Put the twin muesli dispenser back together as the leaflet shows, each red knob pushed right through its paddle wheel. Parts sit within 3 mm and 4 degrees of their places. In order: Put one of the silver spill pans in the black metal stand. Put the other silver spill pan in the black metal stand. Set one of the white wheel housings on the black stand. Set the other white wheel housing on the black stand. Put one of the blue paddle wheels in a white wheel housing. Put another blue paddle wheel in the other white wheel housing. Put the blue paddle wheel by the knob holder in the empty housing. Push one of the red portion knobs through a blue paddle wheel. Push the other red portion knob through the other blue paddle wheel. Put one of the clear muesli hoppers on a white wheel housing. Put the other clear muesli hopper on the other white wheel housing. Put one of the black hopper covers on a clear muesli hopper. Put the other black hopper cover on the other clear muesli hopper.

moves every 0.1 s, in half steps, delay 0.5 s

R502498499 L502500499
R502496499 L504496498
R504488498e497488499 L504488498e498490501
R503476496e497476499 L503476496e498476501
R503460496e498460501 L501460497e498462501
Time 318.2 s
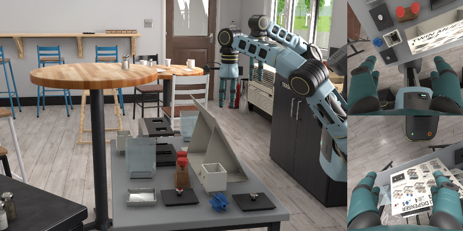C516 R588572655500600500480500402111t519434631i519566631m481566631r481434631e651553678 L548583582500600500520500598112t519566631i519434631m481434631r481566631e601555534

R503446496e497450499 L501448497e497452504
R502434499e495442496 L502434499e497448506
R502430499e494438494 L502430499e498446508
R502434499e497440495 L502434499e497444506
R502438499e498442496 L504440498e497444504
R502440499e497442499 L504442498e499446503
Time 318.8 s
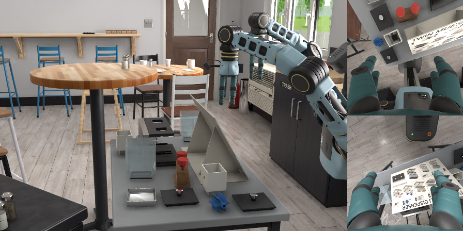C516 R588569655500600500480500402111t519434631i519566631m481566631r481434631e651550678 L548580582500600500520500598112t519566631i519434631m481434631r481566631e601552534

R501440497e497444499 L504440498e499446503
R503444496e497444499 L501442497e498444501
R503444496e498442501 L501442497e498444501
R504442498e498442501 L501442497e498444501
R502440499e497442499 L504442498e498444501
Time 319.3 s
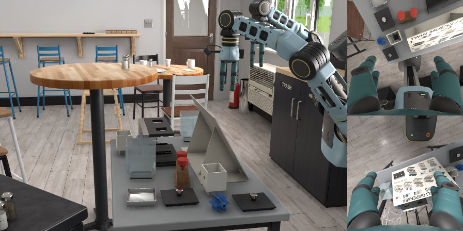C516 R588555656500600500480500402111t519434631i519566631m481566631r481434631e650536678 L548566582500600500520500598112t519566631i519434631m481434631r481566631e601538535

R502442499e497442499 L504442498e498444501
R502440499e497442499 L504442498e498444501
R504440498e497442499 L502440499e498444501
R504440498e497442499 L501440497e497444504
R503442496e497442499 L503442496e498444501
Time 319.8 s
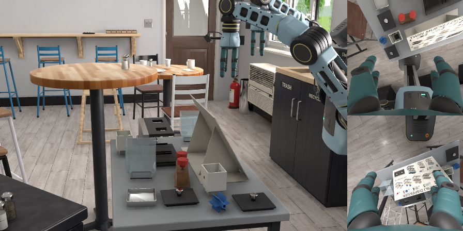C516 R588545655500600500480500402111t519434631i519566631m481566631r481434631e650527678 L548555582500600500520500598112t519566631i519434631m481434631r481566631e601529535

R501444497e497444499 L504444498e498444501
R501448497e499444503 L504450498e498444496
R502458499e501450506 L504460498e499446494
R504472498e500466504 L501472497e500462496
hold
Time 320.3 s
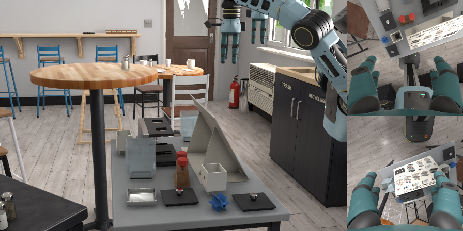C516 R588533656500600500480500402111t519434631i519566631m481566631r481434631e650516678 L548544582500600500520500598112t519566631i519434631m481434631r481566631e601518535

hold
L504496498
L504498498
hold
hold
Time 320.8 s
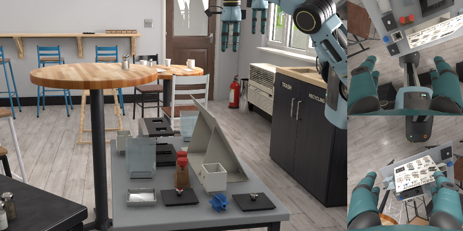C516 R587524656500600500480500402111t519434631i519566631m481566631r481434631e651505678 L548535582500600500520500598112t519566631i519434631m481434631r481566631e601507534

B503497499
B511488496
B519479492
B521476491
B516482493
B508492497
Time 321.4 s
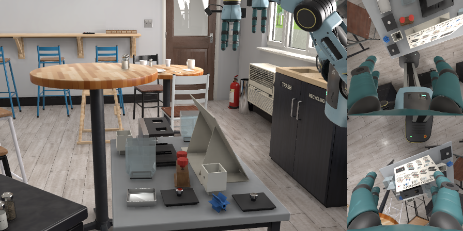C516 R588523655500600500480500402111t519434631i519566631m481566631r481434631e651505679 L548534582500600500520500598112t519566631i519434631m481434631r481566631e601506534

B507497498
B512496497
B520492496
B528489494
B536486492
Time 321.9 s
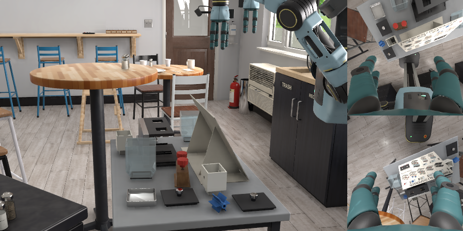C516 R581525672501600498478499403111t519434631i519566631m481566631r481434631e647505690 L540535600501600499522501597112t519566631i519434631m481434631r481566631e594506547

B542483490
B547481489
B550480488
B553479488
B555478487
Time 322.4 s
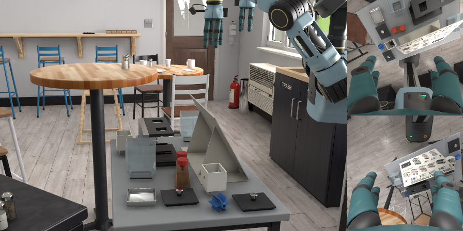C516 R576523675500600500476500403111t519434631i519566631m481566631r481434631e640505695 L533534604500600500524500597112t519566631i519434631m481434631r481566631e585506553

B556477487
B556478487
B554479488
B550480488
B546481489
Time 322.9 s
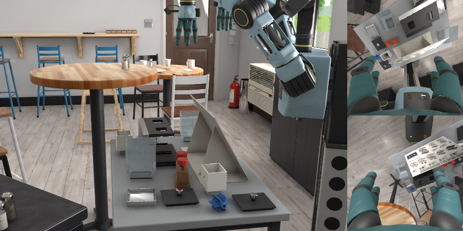C516 R553523699500600500471500404111t519434631i519566631m481566631r481434631e618505716 L507534629500600500529500596112t519566631i519434631m481434631r481566631e556506577

B541483490
B535486492
B529489494
R503498494 B521492495
B513495497
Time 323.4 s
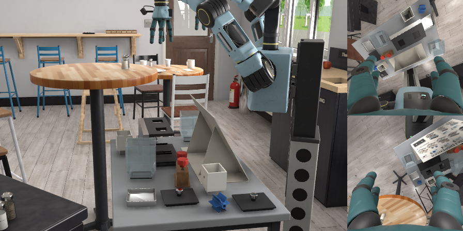C516 R533523722500600499467500406111t519434631i519566631m481566631r481434631e599505736 L484534655500600500533500594112t519566631i519434631m481434631r481566631e531506600

hold
hold
hold
hold
hold
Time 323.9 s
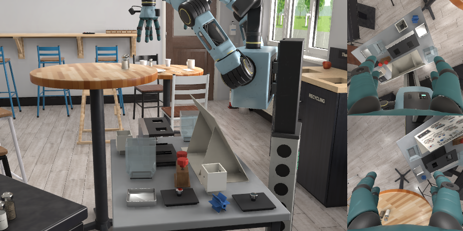C516 R524524734501600499465500406111t519434631i519566631m481566631r481434631e591505745 L473534668500600500535500594112t519566631i519434631m481434631r481566631e519506610

hold
hold
hold
hold
hold
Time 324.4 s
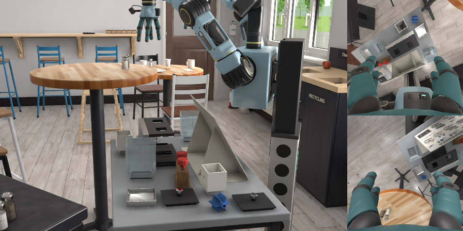C516 R524523733500600500465500406111t519434631i519566631m481566631r481434631e590505746 L473534667500600500535500594112t519566631i519434631m481434631r481566631e518506612

hold
L500518479500498500500t500494500i500506500m500506500r500494500e490500469
L501536456500496500500t500488500i500512500m500512500r500488500e481502433
L500562425500492500500t500488500i500512500m500512500r500488500e474506391
L498582398500490500500t500489500i500511500m500511500r500489500e469518366
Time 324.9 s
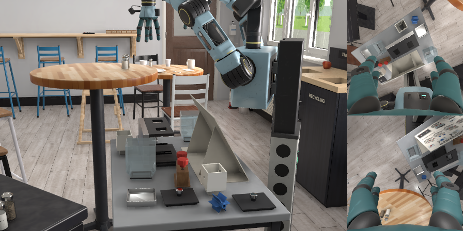C516 R524523733500600500465500406111t519434631i519566631m481566631r481434631e590505746 L473534667500600500535500594112t519566631i519434631m481434631r481566631e518506612

L498598380500488500500t500489500i500511500m500511500r500489500e471532352
L497606371502486499500t500489500i500511500m500511500r500489500e473550348
L498610368500486500500t500489500i500511500m500511500r500489500e477568351
L499612366500486500500t500489500i500511500m500511500r500489500e485580357
L501610365500486500500t500489500i500511500m500511500r500489500e494594364
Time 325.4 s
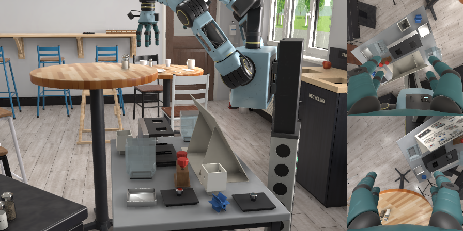C516 R524523734500600499465500406111t519434631i519566631m481566631r481434631e590505746 L472541661500600499532501595092t519554631i519445631m481445631r481555631e516506603

L500610363500486500500t500488500i500511500m500511500r500489500e505600372
L500608363499486498500t500488500i500512500m500512500r500488500e514612380
L499608361499484498500t500487500i500512500m500512500r500488500e526616390
L498606360499484498500t500494500i500513500m500513500r500487500e538622399
L498604360499484498500t500494499i500506499m500506499r500494499e548626409
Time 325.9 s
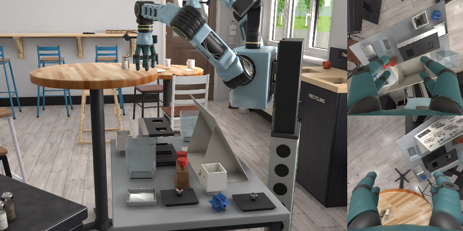C516 R524523733500600499465500406111t519434631i519566631m481566631r481434631e590505746 L471562635500600500523500597060t519537631i519461632m481461632r481539631e511515573

L500604359498486501500i500506499m500506499r500494499
L500606359497486499500t500495499i500506498m500506498r500495498
L498608360497484499500t500490497i500515495m500515495r500485495
L499612361497484499500t500497499i500505499m500505499r500495499
L497618367497484499500t500492498i500512496m500512496r500487496e574574468
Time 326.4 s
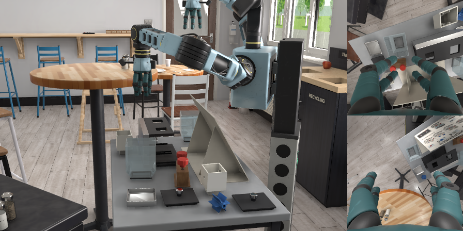C516 R524523733500600499465500406111t519434631i519566631m481566631r481434631e590505746 L470585605500600502512498599025t519520631i519479631m481479631r481521631e516543545

L498624376497486499500t500505502i500494503m500494503r500506503e567554477
L498634396496486500500e549526485
L498642421496488500500
L496650452496490500500
L496650480496492500500e473480506
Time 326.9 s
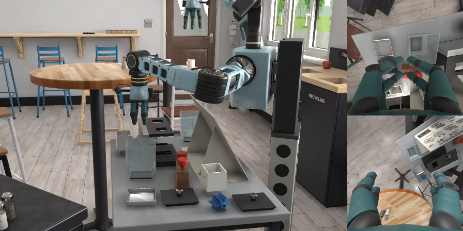C516 R524523733500600500465500406111t519434631i519566631m481566631r481434631e590505746 L469605581500600503503497600007t519512629i519489629m481489629r481511628e528561535

L497634495e462476510
L499608503
L502568504
L502536504
hold
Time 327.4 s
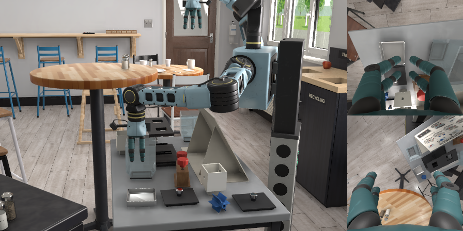C516 R524523733500600500465500406111t519434631i519566631m481566631r481434631e590505746 L467632564501600501494499600017t519516631i519484631m481484631r481517631e537568532

hold
hold
hold
hold
hold
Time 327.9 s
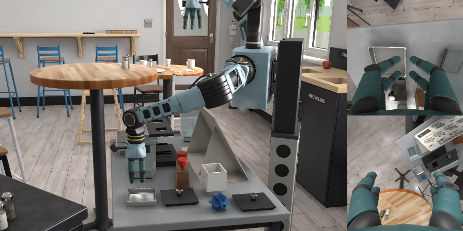C516 R524523733500600500465500406111t519434631i519566631m481566631r481434631e590505746 L467650564501600500492500600017t519517631i519483631m481483631r481517631e531564534

L503496501
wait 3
L499510503
L497524504498498501500
L496540505
L497550504
L499548503
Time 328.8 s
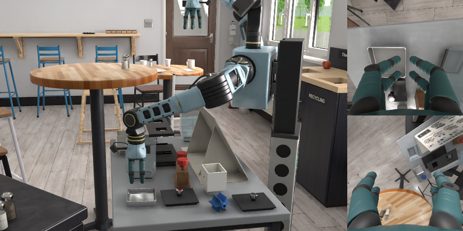C516 R524523733500600500465500406111t519434631i519566631m481566631r481434631e590505746 L467650564500600500492500600017t519517631i519483631m481483631r481517631e530564534

L501540502
L503524501
hold
hold
hold
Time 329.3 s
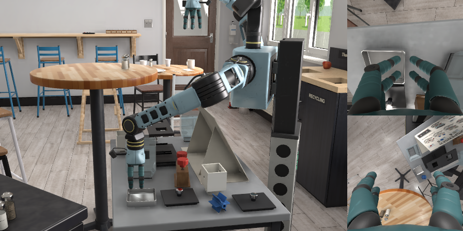C516 R524523733500600500465500406111t519434631i519566631m481566631r481434631e590505746 L466656565500600499492501600017t519517631i519483631m481483631r481517631e527564535

hold
Lt500495500i500505500m500505500r500495500
hold
Lt500495500i500506500m500506500r500494500
Lt500495500i500506500m500506500r500494500
Lt500495500i500506500m500506500r500495500
Lt500495500i500506500m500506500r500494500
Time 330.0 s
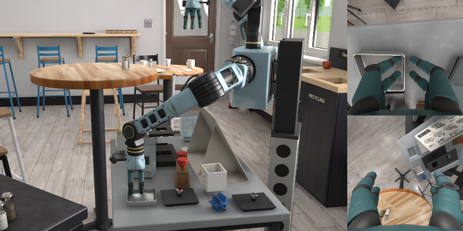C516 R524523733500600500465500406111t519434631i519566631m481566631r481434631e590505746 L466661565500600499492501600017t519516631i519483631m481483631r481517631e524564537

Lt500499499i500502499m500502499r500499499
Lt500488493i500519489m500519489r500482490
Lt500477485i500534474m500535474r500466475
Lt500470479i500542462m500542462r500458463
L504484503i500541463m500541463r500459464
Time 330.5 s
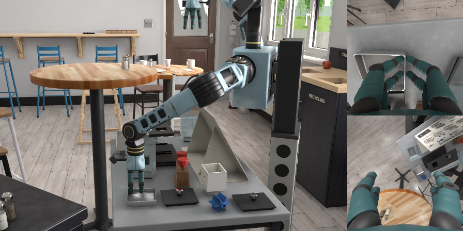C516 R524523733500600500465500406111t519434631i519566631m481566631r481434631e590505746 L466660565500600499492501600001t519508631i519491632m481491632r481509631e524564537

L504460503500502500500t500472480r500460464
L514428508501508497500
L529396519502516492500
L550374532503526485500
L567366547506536478500
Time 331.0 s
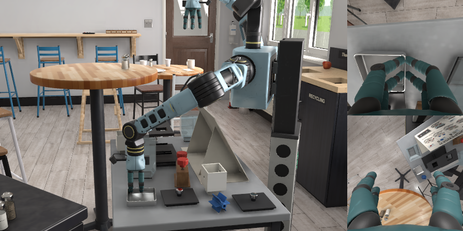C516 R523523733500600500465500406111t519434631i519566631m481566631r481434631e590505746 L466660565500600499492501600000t519506629i519494630m481494630r481506630e524564536

L584372561508546473500
L594384571510552469500
L600398582514556467500
L601412593516558466500
L603426603518560467500
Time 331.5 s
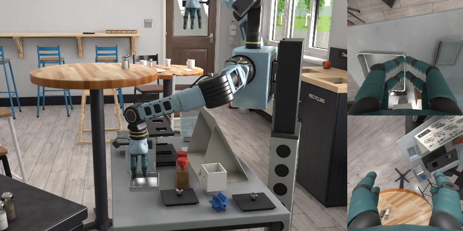C516 R524523733500600500465500406111t519434631i519566631m481566631r481434631e590505746 L472641569506600501503498600000t519506629i519494630m481494630r481506630e533564533

L602442615521560468500
L600458619522558470500
L592474616521552472500
L582486608520546478500
L571496600517538481500
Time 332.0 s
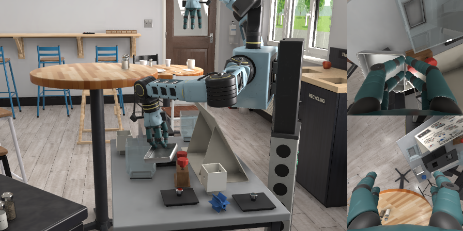C516 R524523733500600500465500406111t519434631i519566631m481566631r481434631e590505746 L489623583524597504534488593000t519506629i519494630m481494630r481506630e535564532

L565504592516534487500t500473482r500461465
L558512589515532490500
L553518587513530495500e428486560
L547524588513528499500e428486565
L541532587512528505500
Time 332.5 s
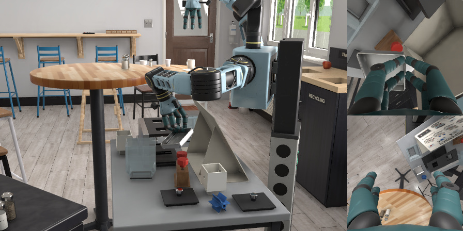C516 R524523733500600500465500406111t519434631i519566631m481566631r481434631e590505746 L508616607543590504563467571000t519506629i519494630m481494630r481506630e521560538

L533538585513528511500
L524546580511528517500
L512552576512526521500
L504558569510526526500
L495560562509524529500
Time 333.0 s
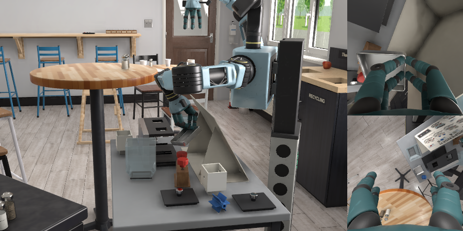C516 R524523733500600500465500406111t519434631i519566631m481566631r481434631e590505746 L517619623547588502573460555000t519506629i519494630m481494630r481506630e510558547

L487562555508524532500
L480562550508522535500
L475562546506520536500
L471562543504520537500
L471560539503518535500
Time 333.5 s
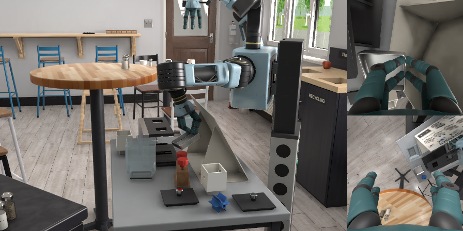C516 R524523733500600500465500406111t519434631i519566631m481566631r481434631e590505746 L520630638536593500587467538000t519506629i519494630m481494630r481506630e497558563

L469558535502516533500
L474544528503512526500e490508551
L484528516502508517500
hold
hold
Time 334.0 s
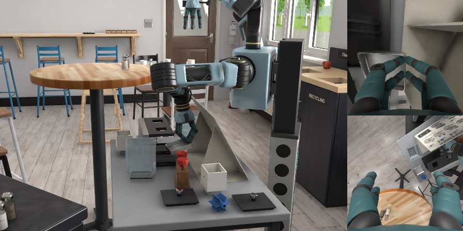C516 R524523733500600500465500406111t519434631i519566631m481566631r481434631e590505746 L515642647514599499596487523000t519506629i519494630m481494630r481506630e491561576

hold
hold
hold
Lt500474482i500541462m500541462
hold
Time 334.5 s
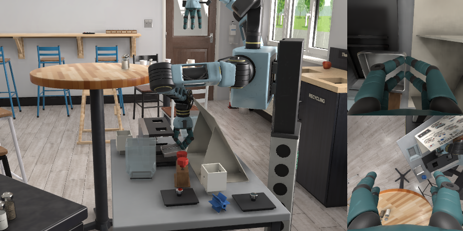C516 R524523733500600500465500406111t519434631i519566631m481566631r481434631e590505746 L510649651501600500599499517000t519506629i519494630m481494630r481506630e489563585

L503500496
hold
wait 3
L491512496498500508500
L481526495498500513500
L478534494
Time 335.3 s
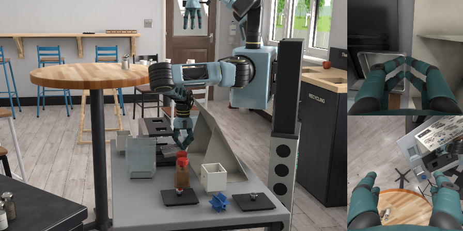C516 R524523733500600500465500406111t519434631i519566631m481566631r481434631e590505746 L510650651500600500599500517000t519506629i519494630m481494630r481506630e489563585

L481534495
L488528495
L494522497499500503500
L496516497
L499514498
hold
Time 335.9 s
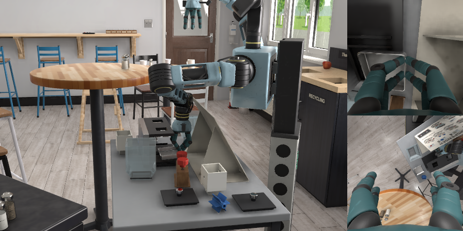C516 R524523733500600500465500406111t519434631i519566631m481566631r481434631e590505746 L508653651496600499599504517000t519506629i519494630m481494630r481506630e489564586

hold
hold
Lt500480488i500534473m500534473r500468476
Lt500493497i500513493m500513493r500488494
Lt500501500i500499500m500499500r500501500
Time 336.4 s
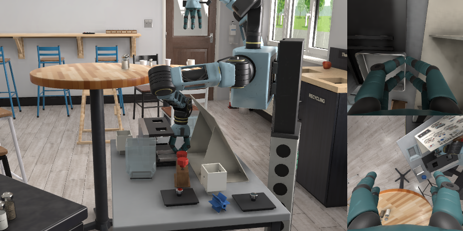C516 R524523733500600500465500406111t519434631i519566631m481566631r481434631e590505746 L506658650494600499598506516000t519506629i519494630m481494630r481506630e489566587

Lt500503500i500497500m500497500r500503500
Lt500504500i500496500m500496500r500504500
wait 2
Li500498500m500498500r500502500
L503496501t500502501i500498500m500498500r500503500
L505478502500500500500i500498500m500498500
L511460503499502503500t500502501r500502501
L521460505500502496500
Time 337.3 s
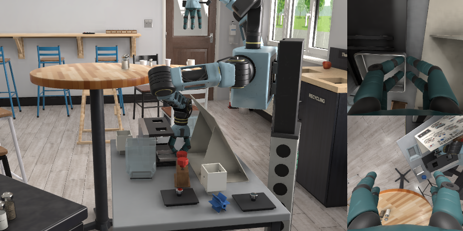C516 R524523733500600500465500406111t519434631i519566631m481566631r481434631e590505746 L506658650494600499598506517005t519511630i519489631m481489631r481510630e489567587

L531472506502502487500
L538492506503500480500i500499500
L540506506504500477500t500501500
L531522503502500483500
L516530500
L495528498499500503500
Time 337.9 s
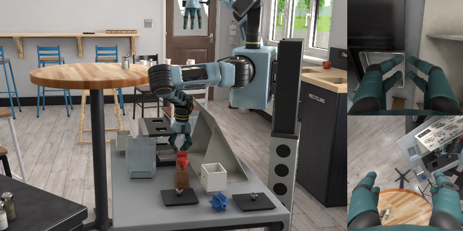C516 R524523733500600500465500406111t519434631i519566631m481566631r481434631e590505746 L507654651494600499599506516010t519513631i519487631m481487631r481514631e489565587

L477518495499500514500
L467508493498500522500
L464502493497500524500
L467500493496500523500
L472498495497500520500
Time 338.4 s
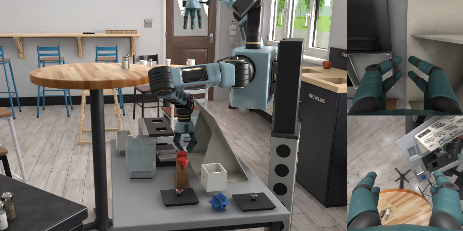C516 R524523733500600500465500406111t519434631i519566631m481566631r481434631e590505746 L514655652506600500599494516012t519514631i519486631m481487631r481514631e489567586

L479498495498500517500
L485498497498500513500
hold
L496500497
Li500499501m500498501
